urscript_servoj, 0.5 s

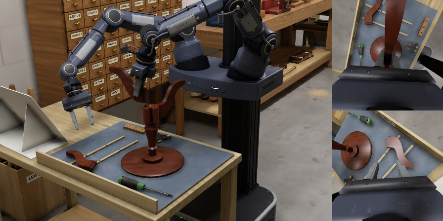R joints 24 68 12 54 5 53 -68, 654 -252 150, 19 52 -83, 71 -66 -25, 51. L joints -11 54 20 74 -28 54 -36, 557 -42 297, 7 -26 -96, -97 -26 0, 17. Torso joints 577. Base. Camera 1725 1027 848, -72 -58 -37, -62 79 -3
servoj([0.4141, 1.1792, 0.2009, 0.9353, 0.0914, 0.9211, -1.1857]) # right
rq_move(137) # right
servoj([-0.2002, 0.9496, 0.3493, 1.2933, -0.4806, 0.9486, -0.6321]) # left
rq_move(215) # left
set_torso([0.577])
set_base([0.000, 0.000, 0.0000])

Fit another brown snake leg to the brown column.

servoj([0.4168, 1.4326, 0.2748, 0.6278, 0.0234, 0.8997, -1.5229]) # right
rq_move(126) # right
servoj([-0.1988, 0.9476, 0.3495, 1.2981, -0.4809, 0.9458, -0.6325]) # left
rq_move(254) # left
set_base([0.000, 0.000, 0.0003])
